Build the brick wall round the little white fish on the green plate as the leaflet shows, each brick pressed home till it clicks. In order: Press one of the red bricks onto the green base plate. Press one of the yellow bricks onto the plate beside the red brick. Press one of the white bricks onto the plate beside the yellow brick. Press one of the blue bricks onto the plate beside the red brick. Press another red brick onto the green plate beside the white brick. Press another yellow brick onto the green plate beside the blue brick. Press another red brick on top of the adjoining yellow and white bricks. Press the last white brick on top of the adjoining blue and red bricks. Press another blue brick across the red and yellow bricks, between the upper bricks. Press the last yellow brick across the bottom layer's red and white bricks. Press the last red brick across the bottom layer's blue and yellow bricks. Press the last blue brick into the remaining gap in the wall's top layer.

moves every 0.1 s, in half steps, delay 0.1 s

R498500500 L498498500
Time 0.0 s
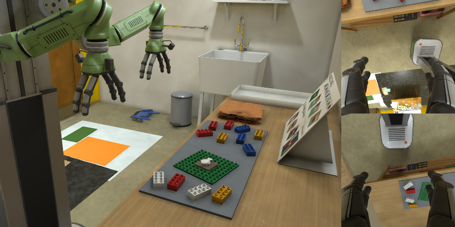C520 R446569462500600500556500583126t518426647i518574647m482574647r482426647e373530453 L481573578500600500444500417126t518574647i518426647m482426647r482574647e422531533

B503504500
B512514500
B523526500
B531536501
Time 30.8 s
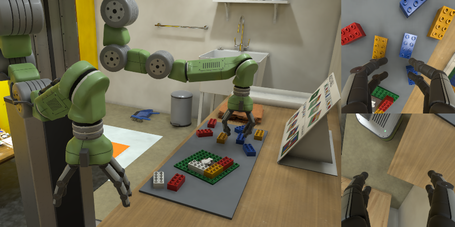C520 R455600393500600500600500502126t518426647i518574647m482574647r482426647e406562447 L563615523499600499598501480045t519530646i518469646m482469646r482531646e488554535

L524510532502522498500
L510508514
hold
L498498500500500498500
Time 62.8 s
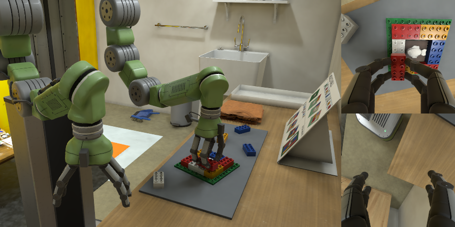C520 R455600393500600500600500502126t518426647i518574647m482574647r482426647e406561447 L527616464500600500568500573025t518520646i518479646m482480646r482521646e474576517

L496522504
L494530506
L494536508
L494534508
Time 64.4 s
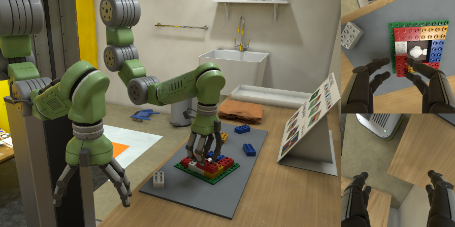C520 R455600393500600500600500502126t518426647i518574647m482574647r482426647e406561447 L523612463500600499575500567038t518527646i518473646m482473647r482527646e472574517

L390498467502560500500t500502500
L390504467502560502500
L402514471500554502500
L418524477500546502500
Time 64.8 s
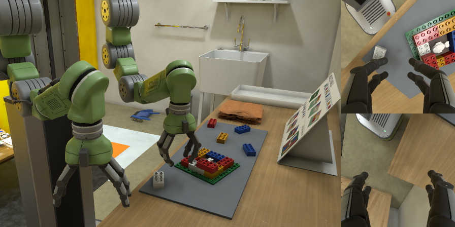C520 R455600393500600500600500502126t518426647i518574647m482574647r482426647e406561447 L501611456501600500595499531045t518531646i518470646m482469646r482531646e463573519

L446530487500534502500
L472530492500524502500
L490520498
L498506502498504500500
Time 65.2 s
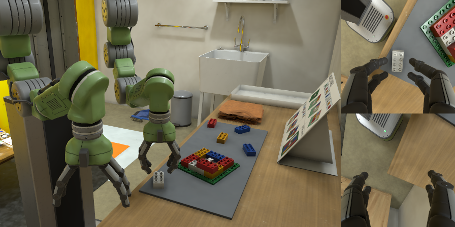C520 R455600393500600500600500502126t518426647i518574647m482574647r482426647e406561447 L489617452500600501600500504045t518531646i518470646m482469646r482531646e459577520

hold
L500498502
L500502502t500498500i500502500m500503500r500498500
L500518504t500496500i500504500m500505500r500496500
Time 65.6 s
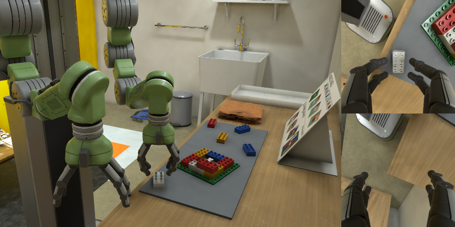C520 R455600393500600500600500502126t518426647i518574647m482574647r482426647e406561447 L489617452500600500600500504045t518531646i518470646m482469646r482531646e459577520

L502534506t500496500r500496500
L502536506t500496500i500504500m500505500r500496500
L500526502t500496500i500504500m500505500r500496500
L498514502t500496500m500505500r500496500
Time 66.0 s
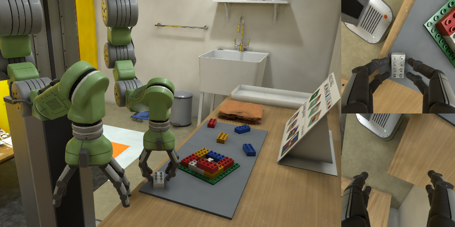C520 R455600393500600500600500502126t518426647i518574647m482574647r482426647e406561447 L489623453500600500600500504037t518527646i518474646m482474646r482527646e459579521

Lt500496500i500504500m500505500r500496500
L500500502500500500500t500496500m500505500r500496500
Lt500501500i500504500m500499500r500501500
Lt500495498i500507498m500508497r500492498
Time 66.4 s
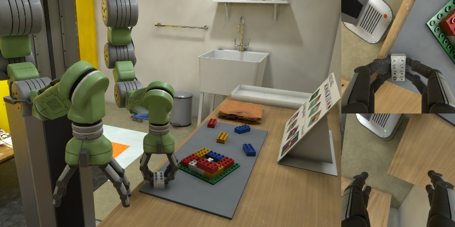C520 R455600393500600500600500502126t518426647i518574647m482574647r482426647e406561447 L489625453500600500600500504029t518522647i518477646m482478647r482523646e459580521

L500498502t500484494i500521492m500523490r500477491
L500486502t500475489i500533484m500535482r500465483
L500470502t500474488i500535482m500537481r500463481
L502450504500496500500r500464482
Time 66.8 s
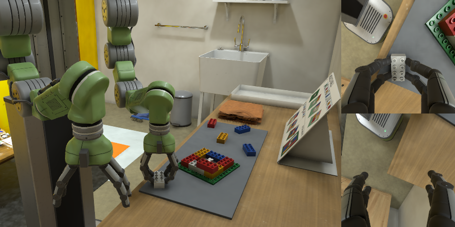C520 R455600393500600500600500502126t518426647i518574647m482574647r482426647e406561447 L490624453500600500600500504026t518521646i518479646m482480646r482521646e459580521

L512438510500490500500
L540442524500478500500i500535482
L568458539500468500500
L585474547500464500500
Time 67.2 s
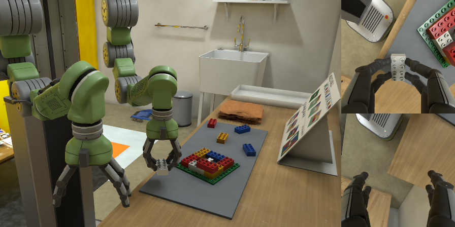C520 R455600393500600500600500502126t518426647i518574647m482574647r482426647e406561447 L493613455500600500599500512025t518520645i518479645m482480646r482521646e460575520

L589484551500464500500
L591492551500464500500
L591496551502464500500
L589498551502464500500
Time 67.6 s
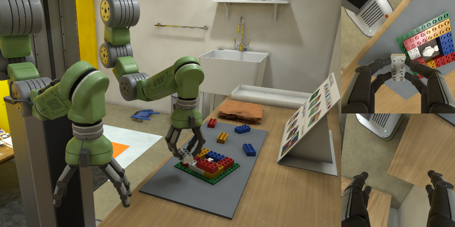C520 R455600393500600500600500502126t518426647i518574647m482574647r482426647e406561447 L511609465499600499593501537025t518520645i518479645m482480646r482521646e466573522

L589498551500464498500
L589500551500464498500
L587500549502466498500
L575506543502470498500
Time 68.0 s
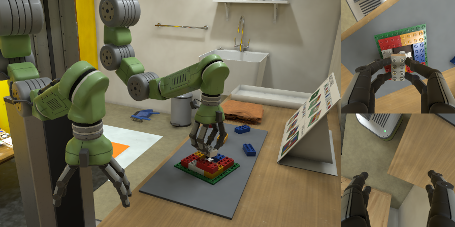C520 R455600393500600500600500502126t518426647i518574647m482574647r482426647e406561447 L532609476499600500579501562025t518520645i518479645m482480646r482521646e477572521

L558512533500476498500
L534514522500484498500
L516512510500490498500
L504508504
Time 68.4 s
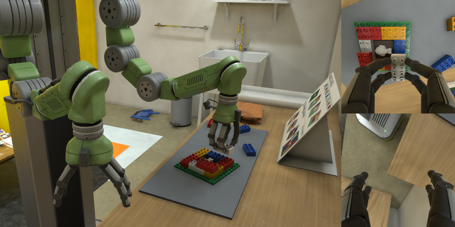C520 R456600393500600500600500502126t518426647i518574647m482574647r482426647e406561447 L543611482499600500569501573025t518520645i518479645m482480646r482521646e481572521

L498502502500498498500
hold
Le494466502
hold
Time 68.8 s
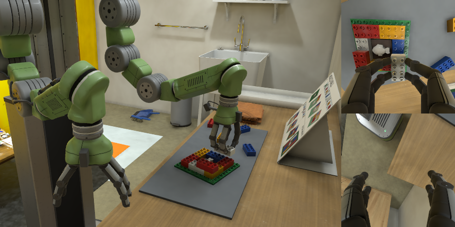C520 R455600393500600500600500502126t518426647i518574647m482574647r482426647e406561447 L543613483500600500567500574025t518520645i518479645m482480646r482521646e481573522

hold
L498502500500502502500
L498506500502504502500
L498514500
L498518500500502500500
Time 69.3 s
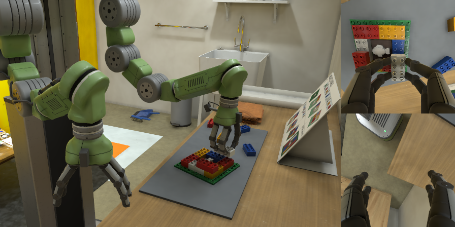C520 R455600393500600500600500502126t518426647i518574647m482574647r482426647e406561447 L543614482499600501568500573025t518520645i518479645m482480646r482521646e481573521

L498520500
L498518502
L498520502
L496520502
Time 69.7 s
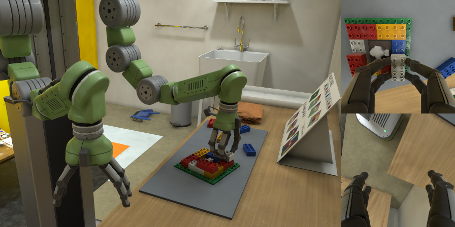C520 R455600393500600500600500502126t518426647i518574647m482574647r482426647e406561447 L543618482499600501568500573025t518520645i518479645m482480645r482521645e481575522

L494530504
L492536506
L492534506
hold
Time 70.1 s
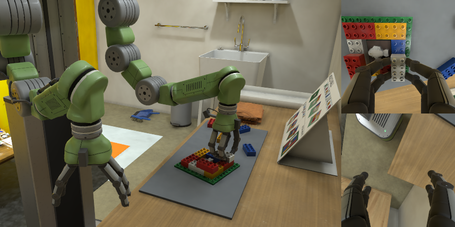C520 R455600393500600500600500502126t518426647i518574647m482574647r482426647e406561447 L543619482501600500569500573025t518520645i518480645m482480645r482521645e481576522

hold
L494522504t500481493i500527489m500528488r500472489
L496514504t500493498i500510497m500510497r500490497
L498506502t500501500i500500501m500500501r500500501
L498498502t500501500i500499500m500499500r500501500
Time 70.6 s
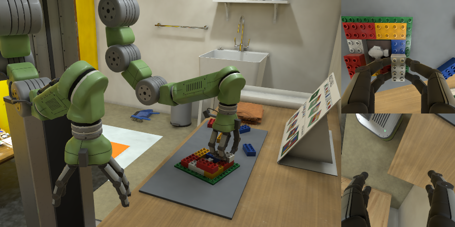C520 R455600393500600500600500502126t518426647i518574647m482574647r482426647e406561447 L543619482500600500568500573026t518521645i518479645m482480645r482522646e481576522

L498486502t500501500i500499500m500499500r500501500
L500474504500502500500t500502500i500499500m500499500r500501500
L514462516500514500500t500506500i500495500m500494500r500505500
L530460530500526500500t500506500i500494500m500492500r500506500
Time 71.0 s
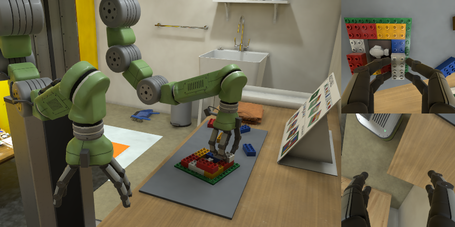C520 R456600393500600500600500502126t518426647i518574647m482574647r482426647e406561447 L544616482499600501569500572030t518523646i518477646m482478646r482524646e481575522

L553470547498542500500t500505501i500494501
L573484563498554500500r500503501
L583498571500558500500i500498501
L583504571500558498500t500501500r500501500
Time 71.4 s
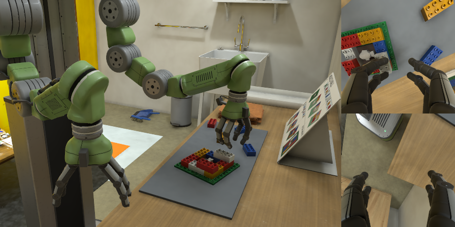C520 R455600393500600500600500502126t518426647i518574647m482574647r482426647e406561447 L553611491499600500586501551043t518530646i518471646m482470646r482529646e488569523

L571514563500554498500i500499500m500499501
L557520551500546498500
L536528532500534498500r500501500
L518528516500524496500
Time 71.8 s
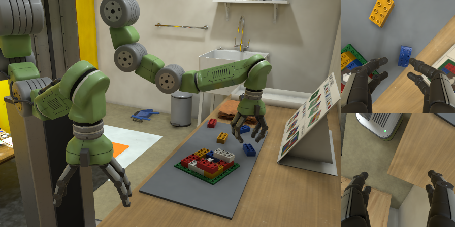C520 R456600393500600500600500502126t518426647i518574647m482574647r482426647e406561447 L569613504499600500599501515045t518531646i518469647m482469647r482530646e497565527

L504518506
L498506502500504498500
hold
hold
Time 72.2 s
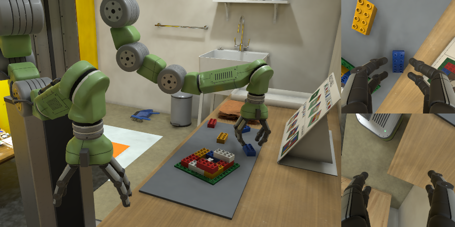C520 R455600393500600500600500502126t518426647i518574647m482574647r482426647e406561447 L572617506500600500600500504046t518531646i518469647m482469647r482531646e498566527

L498518502t500498500i500503500m500503500r500497500
L498534504t500495500i500505500m500506500r500495500
L498536504i500505500
L500524502t500495500i500505500m500506500r500495500
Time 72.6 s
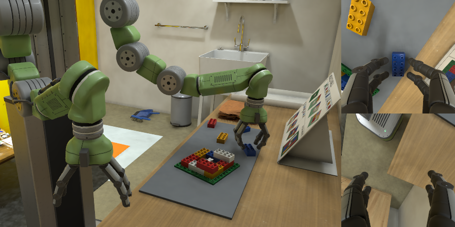C520 R455600393500600500600500502126t518426647i518574647m482574647r482426647e406561447 L572622506500600500600500504039t518528646i518473647m482472647r482528646e498567528

L498514500t500495500i500505500m500506500r500495500
Lt500495500i500505500m500506500r500495500
Lt500495500i500505500m500506500r500495500
Lt500499500i500502500m500503499r500499500
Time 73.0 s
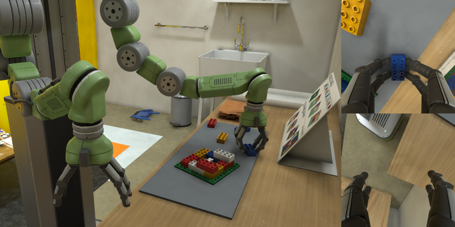C520 R455600393500600500600500502126t518426647i518574647m482574647r482426647e406561447 L572625506500600500600500504029t518523647i518477647m482478647r482523647e498568528

Lt500490496i500516494m500517493r500484494
L498498502t500480491i500530486m500530486r500470487
L498484502t500473487i500537480m500538480r500462480
L496466500500502500500m500537480
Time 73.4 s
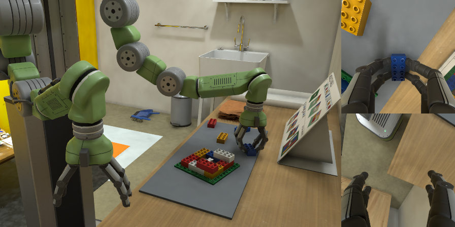C520 R456600393500600500600500502126t518426647i518574647m482574647r482426647e406561447 L572625507500600500600500504026t518521646i518479646m482480646r482521646e498568528

L490444490498512500500
L476434476498526502500r500464481
L453440453496538502500
L433458431496544504500
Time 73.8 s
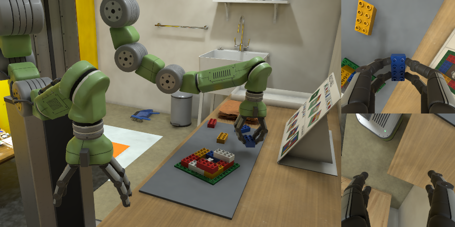C520 R456600393500600500600500502126t518426647i518574647m482574647r482426647e406561447 L569613503500600499600500492025t518520646i518479646m482480646r482521646e497566527

L421476417496548504500
L419488415496548504500
L419496415494550504500
L421500417494548502500
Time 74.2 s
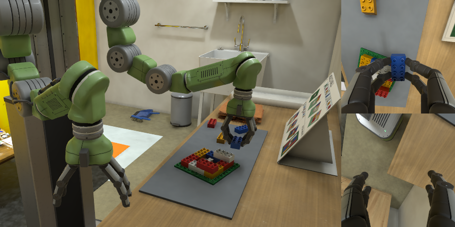C520 R455600393500600500600500502126t518426647i518574647m482574647r482426647e406561447 L553609486497600497591501459025t518520646i518479646m482480646r482521646e489565523

L431504429494540502500
L445506445494532502500
L466508464496522502500
L480512482496514502500
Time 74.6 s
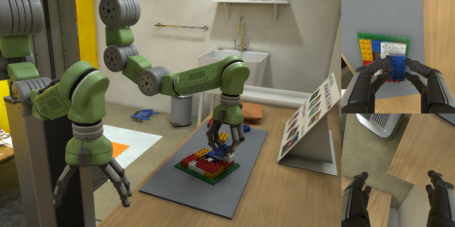C520 R455600393500600500600500502126t518426647i518574647m482574647r482426647e406561447 L540610472495600494577500436025t518520646i518479646m482480646r482521646e482566519

L492508494
hold
L498500502500500500500
L498500502
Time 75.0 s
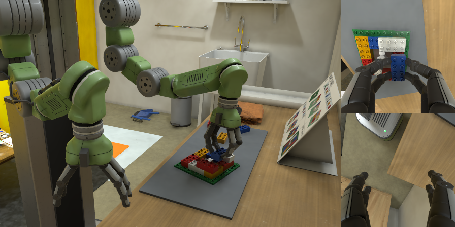C520 R455600393500600500600500502126t518426647i518574647m482574647r482426647e406561447 L539611471494600493574500433025t518520646i518479646m482480646r482521646e481567519

hold
L500504500500502500500
L500510502500504498500
L498512502
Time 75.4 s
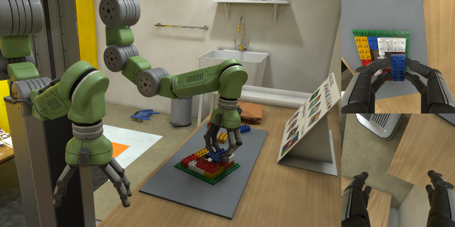C520 R455600393500600500600500502126t518426647i518574647m482574647r482426647e406561447 L539612471494600494573500432025t518520646i518479646m482480646r482521646e481567519

L498508502
L500504504
L500504504502500498500
L498510500508500492500
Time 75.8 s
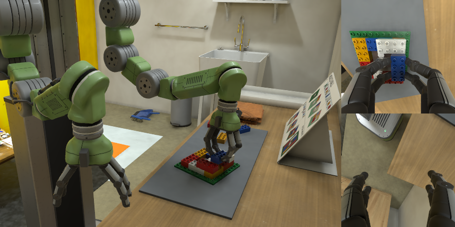C520 R455600393500600500600500502126t518426647i518574647m482574647r482426647e406561447 L539614471495600494573500432025t518520646i518479646m482480646r482521646e481569519

L496516498512500488500
L496518498510500492500
L498516500
L498516502
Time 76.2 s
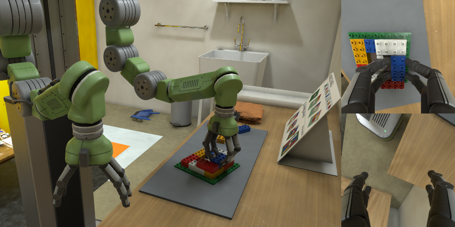C520 R455600393500600500600500502126t518426647i518574647m482574647r482426647e406561447 L539617471500600500573500432025t518520646i518479646m482480646r482521646e479570518

L496520504
L494530506
L492536506
L492532506
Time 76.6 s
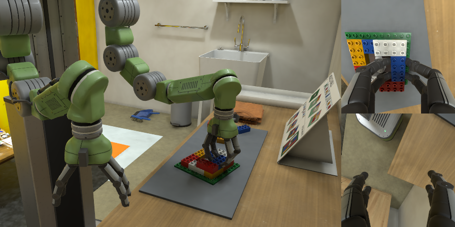C520 R455600393500600500600500502126t518426647i518574647m482574647r482426647e406561447 L539619471501600500573499432025t518520645i518479645m482480646r482521645e479571518

hold
L494532506
hold
L494530506t500481492i500528488m500528487r500472488
L494522504t500493498i500510497m500511497r500490497
L496514504t500501500i500500501m500500501r500500501
L498506502t500501500i500499500m500499500r500501500
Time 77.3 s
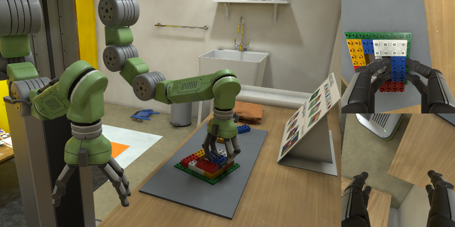C520 R455600393500600500600500502126t518426647i518574647m482574647r482426647e406561447 L538619471502600500573499432026t518521645i518479645m482480645r482522645e479571518

L500496502t500501500i500499500m500499500r500501500
L498478500t500501500i500498500m500499500r500501500
L498468504t500506500i500495500m500494500r500505500
L500460522500496500500t500507500i500493500m500491500r500506500
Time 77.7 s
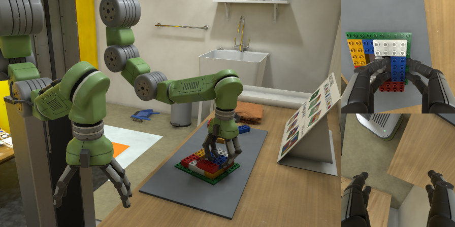C520 R456600393500600500600500502126t518426647i518574647m482574647r482426647e406561447 L539618471500600501573500432031t518523646i518477646m482477646r482524646e479570518

L507460546500492500500
L515472576500488500500t500502501
L519486600500484500500t500501501i500498501r500502501
L521496612500482500500
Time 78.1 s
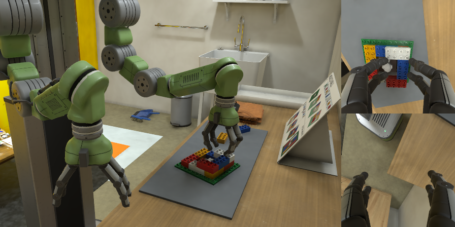C520 R455600393500600500600500502126t518426647i518574647m482574647r482426647e406561447 L540611479501600500576500435044t518530646i518470646m482469646r482530646e478568522

L521498614500482500500
L521500612500482500500
L521500610502482500500
L521502610502484502500
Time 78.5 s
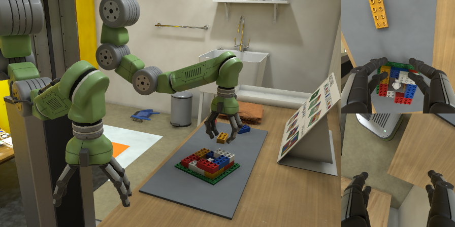C520 R455600393500600500600500502126t518426647i518574647m482574647r482426647e406561447 L545610502501600499584499446046t518531647i518469647m482469646r482531647e476569531

L521504608502484500500
L517514598502484500500
L513524580502486500500
L509530552502490500500
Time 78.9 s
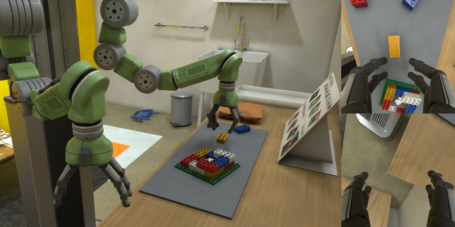C520 R455600393500600500600500502126t518426647i518574647m482574647r482426647e406561447 L549612524500600499590500456046t518531647i518469647m482469646r482531647e476569537

L504528528500494500500
L500518510
hold
hold
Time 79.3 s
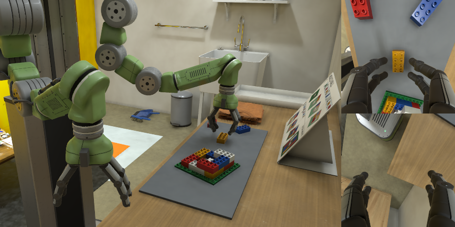C520 R456600393500600500600500502126t518426647i518574647m482574647r482426647e406561447 L551617531499600499592500460046t518531647i518469647m482469646r482531647e476571539

hold
L500518504502498498500t500497500i500503500m500502501r500497500
L500534506t500495500i500506500m500504501r500494500
L498536504t500495500
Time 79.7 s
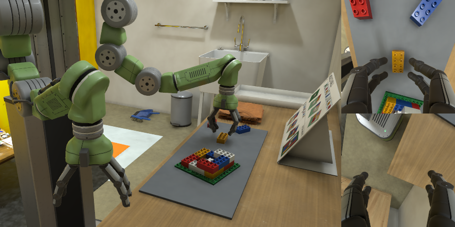C520 R455600393500600500600500502126t518426647i518574647m482574647r482426647e406561447 L551619531500600500592500461045t518530647i518469647m482469646r482531647e476572539

L498524502t500495500i500506500m500505500r500494500
L498514500t500495500i500506500m500506500r500494500
Lt500495500i500506500m500506500r500494500
Lt500495500i500502500m500506500r500494500
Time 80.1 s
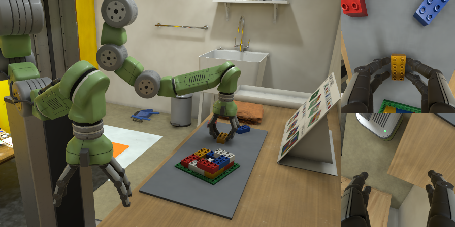C520 R456600393500600500600500502126t518426647i518574647m482574647r482426647e406561447 L551625532500600500592500461031t518523647i518477647m482475647r482523647e475575539

Lt500500499i500501500m500503500r500499500
Lt500490496i500517494m500515494r500485494
L498498500t500480491i500531486m500529487r500471486
L498486500t500472487i500540478m500538479r500461478
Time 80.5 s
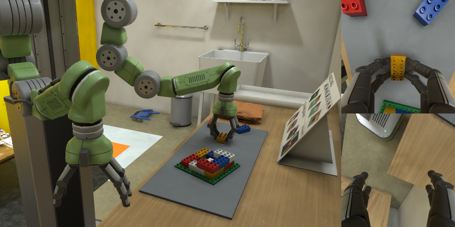C520 R455600393500600500600500502126t518426647i518574647m482574647r482426647e406561447 L551625532500600500592500461028t518522646i518478647m482478647r482521647e475575539

L498470500500498500500i500538480m500537481r500462480
L492450490500486500500i500538480r500463480
L482440476500474500500t500474488
L467444450500460500500m500537481
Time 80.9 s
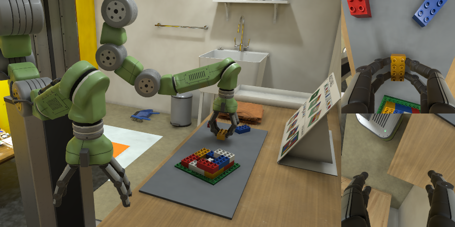C520 R456600393500600500600500502126t518426647i518574647m482574647r482426647e406561447 L550619531500600500594500465025t518520646i518479646m482479646r482520646e475573539

L453458427500452500500
L445472413500448500500
L441484409500446502500
L441492409498446502500
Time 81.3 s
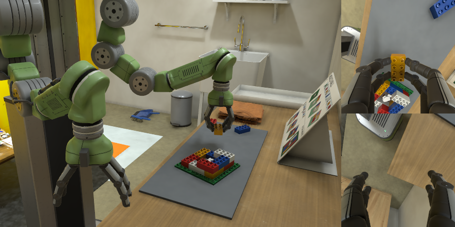C520 R455600393500600500600500502126t518426647i518574647m482574647r482426647e406561447 L542610518501600501600499496025t518520646i518479646m482479646r482520646e471571536

L441496409498446502500
L441498409498446500500
L441500409498446500500
L441500409498448502500
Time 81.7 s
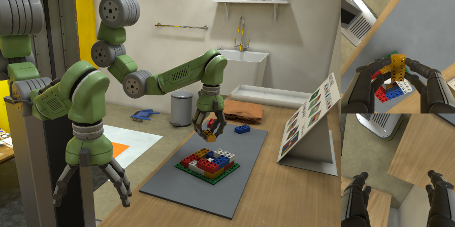C520 R455600393500600500600500502126t518426647i518574647m482574647r482426647e406561447 L529609496501600501592499539025t518520646i518479646m482479646r482520646e466574532

L443500413498448502500
L449504425498456502500
L459508440498464500500
L476510464498476500500
